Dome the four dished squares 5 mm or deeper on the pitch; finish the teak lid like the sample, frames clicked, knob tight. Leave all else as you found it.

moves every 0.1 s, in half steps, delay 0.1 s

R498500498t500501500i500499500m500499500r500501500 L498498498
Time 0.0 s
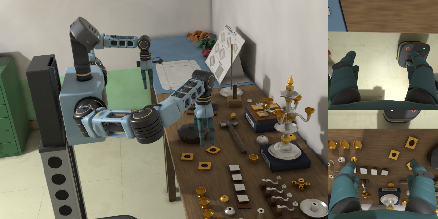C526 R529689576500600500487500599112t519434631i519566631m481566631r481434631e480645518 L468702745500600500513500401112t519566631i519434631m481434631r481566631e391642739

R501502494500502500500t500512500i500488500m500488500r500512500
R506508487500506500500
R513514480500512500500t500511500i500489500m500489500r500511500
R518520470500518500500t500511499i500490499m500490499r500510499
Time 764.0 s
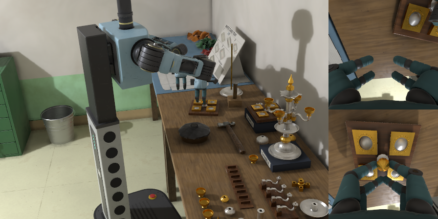C526 R538726726500600500485500401020t518482630i519518631m481505625r481495625e535652651 L513720755500600500499500400034t519525610i519475609m481475610r481525610e447649791

R506500513500612500500e485502520
R510500516500622500500
R512498514500624498500
R515498510500624498500
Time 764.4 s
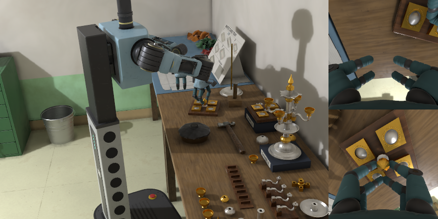C526 R539726729499600500430499429020t518482630i519518631m481505625r481495625e533653654 L513720755500600500499500400034t519525610i519475609m481475610r481525610e447649790

R517498506500624498500
R518498503500626500500
R518498499500626500500
R519498495500624500500e497502504
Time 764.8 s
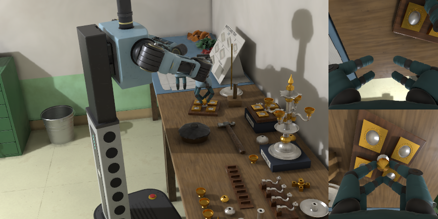C526 R542726730499600500400499493020t518482630i519518631m481505625r481495625e531654656 L513720755500600500499500400034t519525610i519475609m481475610r481525610e447649790

R517498492500624498500
R518498488500624498500
R514498486500624500500
R512498484500624500500
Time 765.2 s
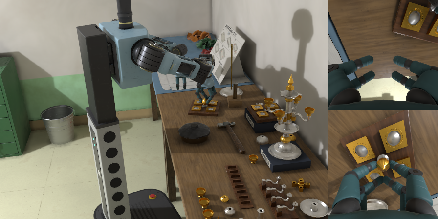C526 R545726729500600501421499561020t518482630i519518631m481505625r481495625e531655655 L513720755500600500499500400034t519525610i519475609m481475610r481525610e447649790

R509498481498626500500
R507498479498626500500
R503498478500624500500e507512481
R499498478500624500500
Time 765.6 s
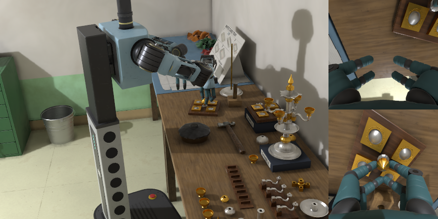C526 R547726726500600500482500598020t518482630i519518631m481505625r481495625e531658653 L513720755500600500499500400034t519525610i519475609m481475610r481525610e447649790

R495498477500624500500
R491498479500626502500
R489498480500626502500
R484498482500626502500t500531482i500455463
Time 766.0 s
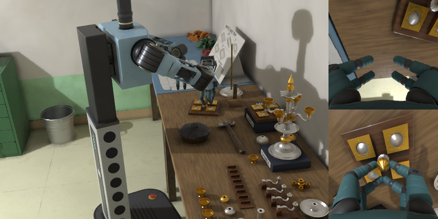C526 R547726723500600501552499585020t518482630i519518631m481505625r481495625e532661648 L513720755500600500499500400034t519525610i519475609m481475610r481525610e447649791

R482498483498624500500
R482498487498624500500e487520492
R479498491500624500500e486520496
R479498495500624502500
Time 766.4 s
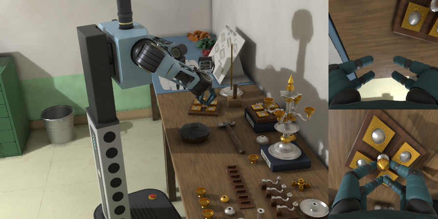C526 R544726721500600500596500529020t518482630i519518631m481505625r481495625e530666646 L513720755500600500499500400034t519525610i519475609m481475610r481525610e447649791

R478498499500624502500
R480498501500624502500
R481498505500626500500
R482498510500626500500
